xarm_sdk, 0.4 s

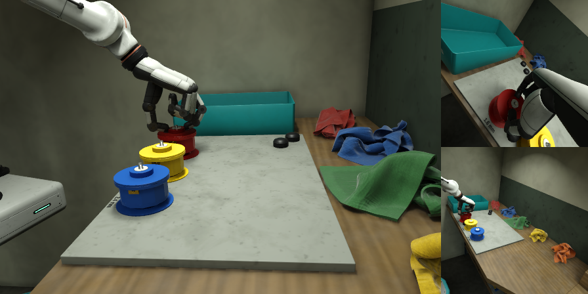R 454 321 873, 1 -1 -100, 79 61 0, 20, tips 24 37 154, 24 94 156, 9 64 89, -14 61 79, -31 60 72. Base. Camera 898 -397 1095, -40 87 -30, 92 40 -5
arm.set_servo_cartesian([453.6, 320.9, 872.6, 180.0, 0.6, 127.4])
arm.set_gripper_position(127)
arm.move_thumb(24.1, 37.2, 154.2)
arm.move_index(24.3, 94.0, 156.0)
arm.move_middle(9.0, 63.8, 88.6)
arm.move_ring(-14.1, 60.7, 79.1)
arm.move_little(-31.2, 59.8, 71.7)
base.move(0.0, 0.0, 0.0)

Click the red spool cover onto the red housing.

arm.set_servo_cartesian([453.2, 320.3, 870.0, 179.9, 0.6, 127.4])
arm.set_gripper_position(111)
arm.move_thumb(24.1, 37.6, 154.3)
arm.move_index(24.3, 93.5, 156.0)
arm.move_middle(9.1, 63.8, 88.5)
arm.move_ring(-14.5, 60.4, 79.5)
arm.move_little(-30.7, 59.8, 71.7)
base.move(0.1, 0.1, 0.0)
